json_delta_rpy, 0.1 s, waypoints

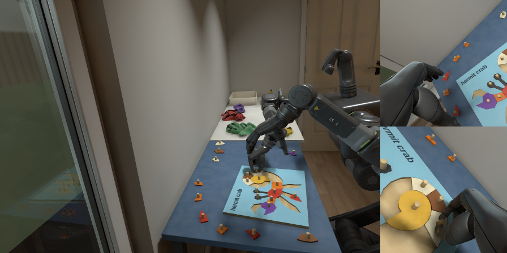R 470 107 27, 3 1 -100, 96 26 3, 4, tips 15 32 124, 16 57 126, 6 45 63, -10 43 56, -22 42 51. L 420 420 282, 0 0 -100, -98 19 0, 96, tips 15 12 123, 21 -106 124, 4 -106 125, -13 -107 122, -28 -104 102. Base. Camera 441 1207 639, 29 -91 -30, -96 -27 -11

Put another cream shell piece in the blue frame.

{"right": {"position": {"x": 0.0, "y": 0.0, "z": 6.0}, "rotation": {"roll": -0.7, "pitch": 0.2, "yaw": 0.0}, "grip": 0.09, "thumb": {"thumb_x": -0.1, "thumb_y": -4.7, "thumb_z": 0.0}, "index": {"index_x": -0.5, "index_y": 4.6, "index_z": 0.0}, "middle": {"middle_x": 0.0, "middle_y": 0.0, "middle_z": 0.9}, "ring": {"ring_x": -0.1, "ring_y": 0.3, "ring_z": -0.3}, "little": {"little_x": 0.7, "little_y": -0.9, "little_z": 0.8}}, "left": {"position": {"x": 0.5, "y": -0.3, "z": 0.0}, "rotation": {"roll": -0.2, "pitch": -0.1, "yaw": 0.6}}, "base": {"forward": 0.0, "left": 0.5, "turn_left": 0.0}}
